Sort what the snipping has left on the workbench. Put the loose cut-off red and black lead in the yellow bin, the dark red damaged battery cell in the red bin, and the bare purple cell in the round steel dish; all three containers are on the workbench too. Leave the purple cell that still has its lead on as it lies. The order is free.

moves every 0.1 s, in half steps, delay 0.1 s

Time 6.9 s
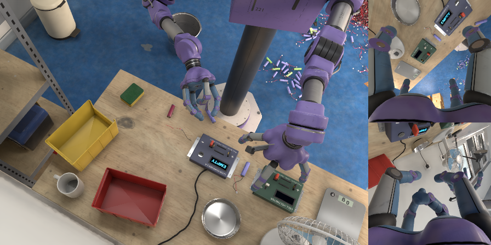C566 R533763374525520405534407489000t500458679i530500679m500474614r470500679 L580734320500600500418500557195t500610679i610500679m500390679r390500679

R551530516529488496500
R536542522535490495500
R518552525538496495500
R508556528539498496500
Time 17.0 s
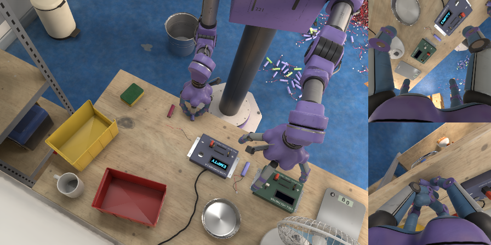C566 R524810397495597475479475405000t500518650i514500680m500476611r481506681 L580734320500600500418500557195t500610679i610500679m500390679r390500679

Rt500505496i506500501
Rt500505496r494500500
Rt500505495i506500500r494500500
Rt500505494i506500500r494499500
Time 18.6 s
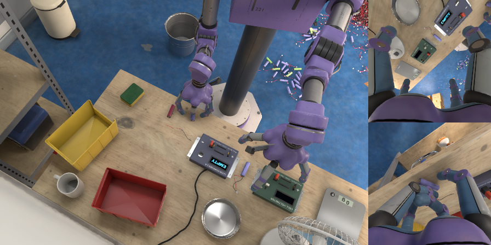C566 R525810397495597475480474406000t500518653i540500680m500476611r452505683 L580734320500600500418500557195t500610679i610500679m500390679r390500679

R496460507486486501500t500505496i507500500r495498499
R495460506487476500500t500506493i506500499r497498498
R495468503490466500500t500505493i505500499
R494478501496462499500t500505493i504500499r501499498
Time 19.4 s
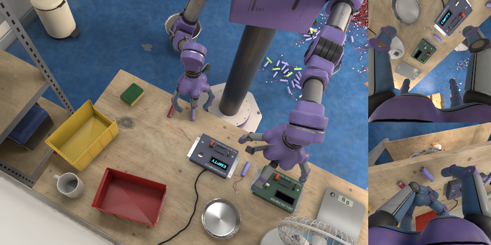C566 R523799398507595468518468407000t500518652i552500679m500476611r447500680 L580734320500600500418500557195t500610679i610500679m500390679r390500679

R493496496503462500500t500505497
R493496499498460499500t500505495
R493494499497460497500t500505493
R493494499497460497500t500505494
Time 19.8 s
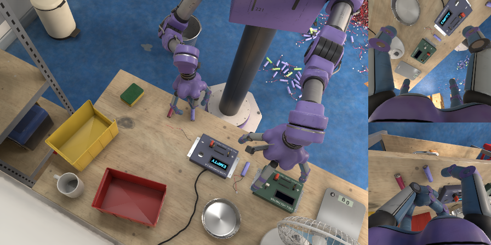C566 R522798398515595473543469415000t500518653i552500679m500477611r448500679 L580734320500600500418500557195t500610679i610500679m500390679r390500679

R493494496497460497500t500505494
R494494498497460497500
R493494496495460496500
R491496498494460498500t500505495
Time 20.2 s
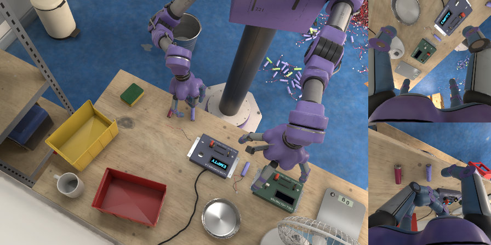C566 R521797398524594477565467432000t500518652i552500679m500476611r448500679 L580734320500600500418500557195t500610679i610500679m500390679r390500679

R491496498496460499500t500505496
R494496498497460497500t500504496
R494494498497462497500t500504497
R494494498496462499500t500505495
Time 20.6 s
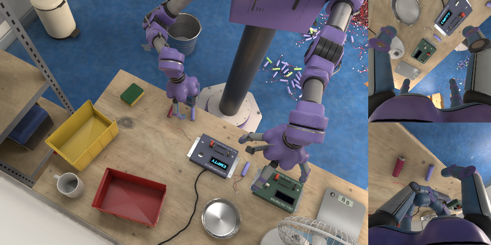C566 R519796397531593482581464454000t500517653i552500679m500476611r448500679 L580734320500600500418500557195t500610679i610500679m500390679r390500679

R494496498496460499500t500506493
R494496498497462497500
R491496498498468499500t500505494
R494496498497472500500
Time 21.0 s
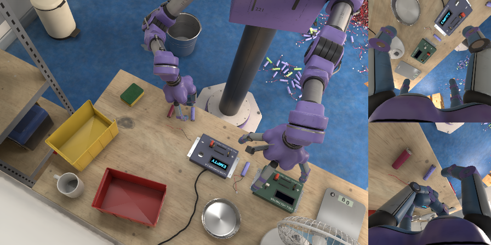C566 R518795397537592489590462479000t500518652i552500679m500476611r448500679 L580734320500600500418500557195t500610679i610500679m500390679r390500679

R497498497497480500500t500505495
R498500499500486500500t500505496
R500498500500490500500t500504497
R500498500500494500500t500505496
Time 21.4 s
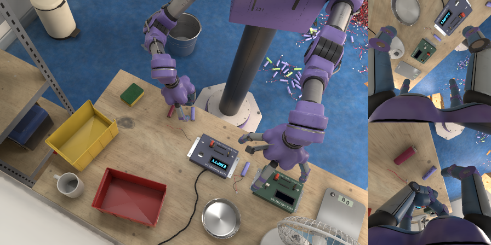C566 R517794397538592493592462492000t500517655i552500679m500475611r448500679 L580734320500600500418500557195t500610679i610500679m500390679r390500679

R499500502500496500500
hold
R500500500500500500500
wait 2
R504510498500498500500
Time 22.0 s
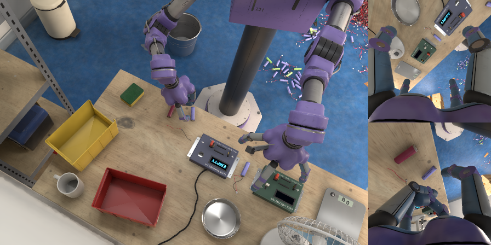C566 R517794397538592494592462495000t500516656i552500679m500475611r448500679 L580734320500600500418500557195t500610679i610500679m500390679r390500679

R508524496501496498500
R514538496501496498500
R517548496503496500500
R519546495503496500500
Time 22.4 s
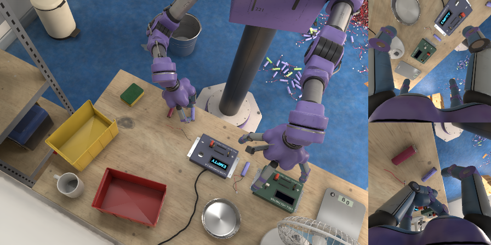C566 R519799397539592495592461496000t500516656i552500679m500475611r448500679 L580734320500600500418500557195t500610679i610500679m500390679r390500679

R517540496502496501500
R514532499502498501500
R511526499
R508520499502500501500
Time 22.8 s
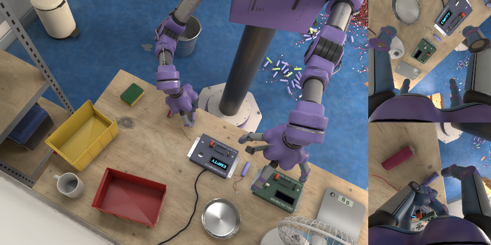C566 R522807396539592498592461498000t500516656i552500679m500475611r448500679 L580734320500600500418500557195t500610679i610500679m500390679r390500679

R506514499
R503508500
hold
hold
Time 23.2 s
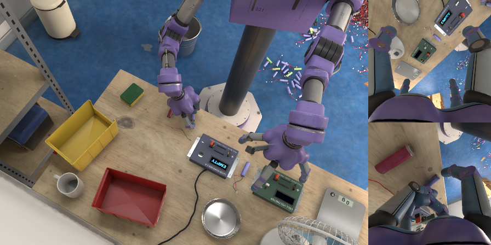C566 R524810396539592499592461498000t500516656i552500679m500475611r448500679 L580734320500600500418500557195t500610679i610500679m500390679r390500679

Ri502500500r505500501
Ri494500502r505500502
Rr505500502
Rr507500501
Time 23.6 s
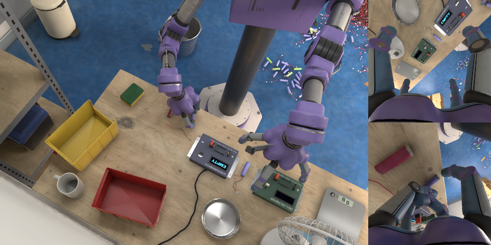C566 R524810396539592499592461498000t500516656i551501680m500475611r452500680 L580734320500600500418500557195t500610679i610500679m500390679r390500679

Ri494498501r509500499
Ri493497500r510500499
Rr510500498
Rt500505493
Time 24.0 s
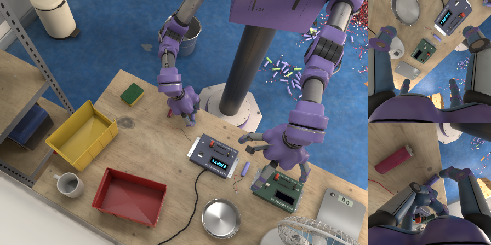C566 R524810396539592499592461498000t500517655i546501682m500477611r461500680 L580734320500600500418500557195t500610679i610500679m500390679r390500679

hold
Rt500505494r506500498
Rt500505494r507500498
Rr508500497
Rt500505495r508500496
R501496498t500504496
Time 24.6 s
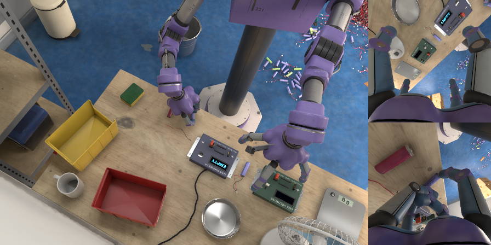C566 R524810396539592499592461498000t500518652i546501682m500476611r465500679 L580734320500600500418500557195t500610679i610500679m500390679r390500679

R502484494496500499500t500504497r508501497
R503468490493502499500t500505495
R503454484491504498500t500505493r505501499
R504446483490504497500t500505493r504500499
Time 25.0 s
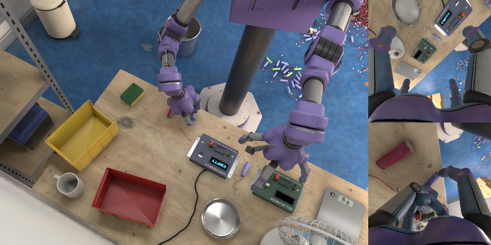C566 R524807395539592497592461498000t500517653i547498682m500476611r467501678 L580734320500600500418500557195t500610679i610500679m500390679r390500679

R504442483490504497500t500505493r502499500
R504454485493502496500i494500499r501498501
R502476491t500505495r501498500
hold
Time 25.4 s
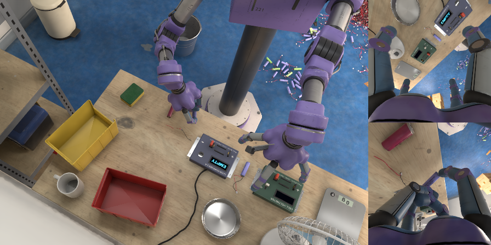C566 R525796391541591490591459498000t500518651i547498682m500476611r465500679 L580734320500600500418500557195t500610679i610500679m500390679r390500679

hold
hold
R496500473501510496500
R490498443501520493500
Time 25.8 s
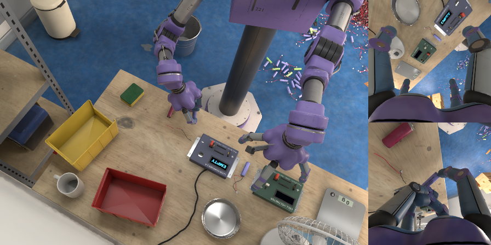C566 R525795391541591490591458498000t500518651i545498682m500476611r464498680 L580734320500600500418500557195t500610679i610500679m500390679r390500679

R488498415502528488500
R487496399500532487500
R491496389500536487500
R493494386500536487500
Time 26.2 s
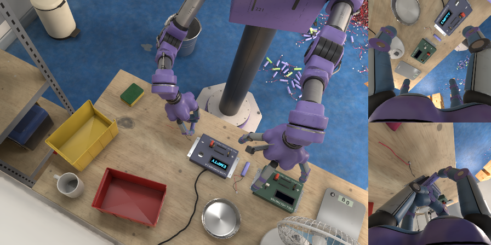C566 R523795375546587484586452482000t500518651i545498682m500476611r464498680 L580734320500600500418500557195t500610679i610500679m500390679r390500679

R496494385502534488500
R499494385502534488500
R506492386500532490500
R509492388499532492500
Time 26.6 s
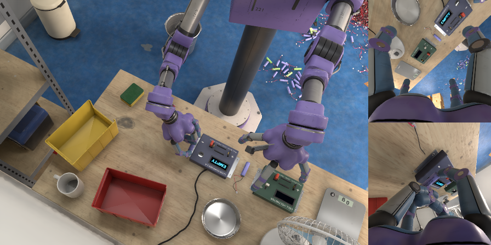C566 R522794351549584475574445461000t500518652i545498682m500476611r464498680 L580734320500600500418500557195t500610679i610500679m500390679r390500679

R515490388499530494500
R520490387499528494500
R528488388500526497500
R535488391500526500500
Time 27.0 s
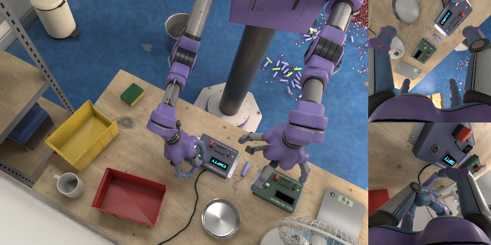C566 R525792327548581467562442447000t500518651i545498682m500476611r464498680 L580734320500600500418500557195t500610679i610500679m500390679r390500679

R542484395497524503500
R550482399498522506500
R559480403498518509500
R565484409497516510500
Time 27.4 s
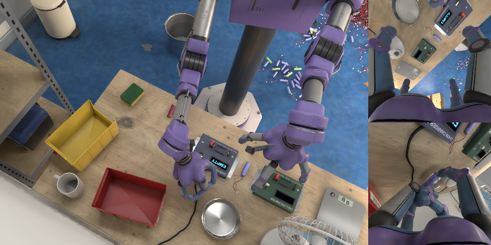C566 R533790306543582461553442437000t500518652i545498682m500476610r464498680 L580734320500600500418500557195t500610679i610500679m500390679r390500679

R561506423495512509500
R552530437495508509500
R537546455
R526550472496502505500
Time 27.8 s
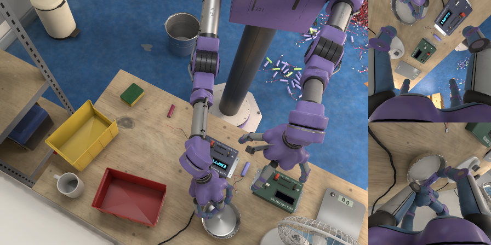C566 R544791289535583457551445434000t500518651i545498682m500476611r464498680 L580734320500600500418500557195t500610679i610500679m500390679r390500679

R511548486497502503500
R506538492
R503522497
R501510498
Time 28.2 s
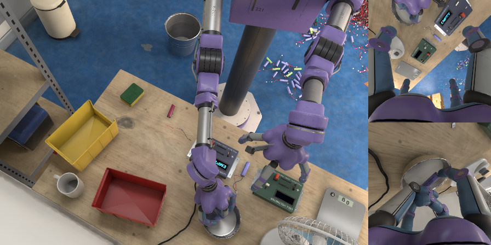C566 R548800285533584456552445434000t500518652i545498682m500476611r464498680 L580734320500600500418500557195t500610679i610500679m500390679r390500679

R501502498499500502500
hold
hold
Rt500505494i507500500r494500499
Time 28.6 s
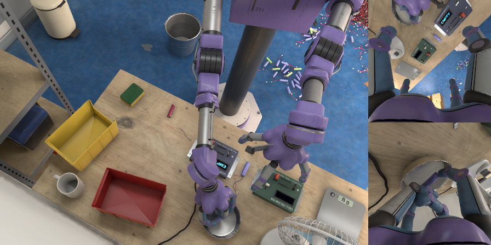C566 R548802285533584456552445434000t500518651i545498682m500476611r464498680 L580734320500600500418500557195t500610679i610500679m500390679r390500679

Ri508500500
Rt500505495i508500500
Ri504501499r493501500
Rt500505496i501501498r492501500
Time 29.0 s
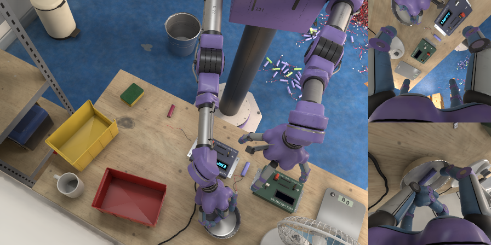C566 R548802285533584456552445434000t500518651i552498682m500476611r459498679 L580734320500600500418500557195t500610679i610500679m500390679r390500679

Rt500504496i501502498r492501500
Rt500504497i499501498r493501500
Rt500505496
Rt500505493
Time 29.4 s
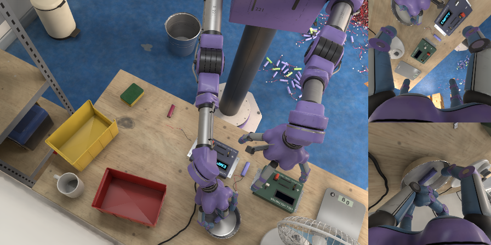C566 R548802285533584456552445434000t500518653i553500680m500476611r450499679 L580734320500600500418500557195t500610679i610500679m500390679r390500679

Rt500505493
hold
hold
R496482505
R491464511t500505496
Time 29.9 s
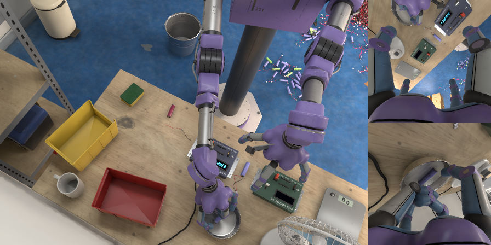C566 R548802285533584456552445434000t500518651i552500679m500476611r448500679 L580734320500600500418500557195t500610679i610500679m500390679r390500679

R484448526502498501500
R478442542503496503500t500505497
R469448563503494505500t500504497
R464462579503490505500t500505496
